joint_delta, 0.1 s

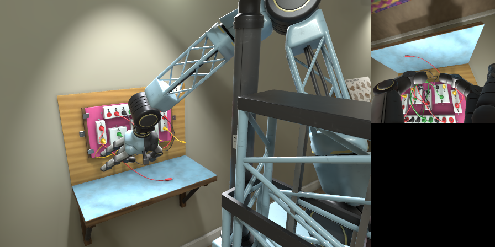R joints -71 21 50 118 -68 41 9, -117 647 941, 16 55 -82, -93 36 6, 24, tips 0 -25 158, 30 125 157, 0 23 160, -30 125 157. Torso joints 336. Base. Camera -499 -143 1342, 58 76 -29, 79 -61 -1

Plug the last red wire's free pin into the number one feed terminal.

R489510479541446510641499t500500500i500500500m500500500r500499500 T501 B500500500
